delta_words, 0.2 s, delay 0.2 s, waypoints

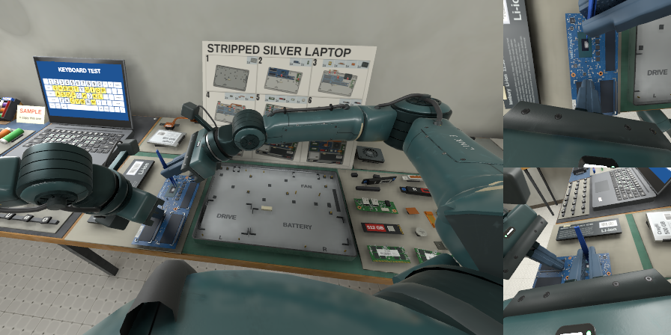R -186 324 307, -87 50 -2, -2 0 100, 8. L -203 371 226, 13 94 32, 93 0 -37, 0. Base. Head -20 46. Camera 401, 0 72 70, 100 0 0

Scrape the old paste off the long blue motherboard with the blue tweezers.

R left 2 down 2 near 15 tipaway 0 close 8 L down 6 tipaway 0 open 1 B500500500
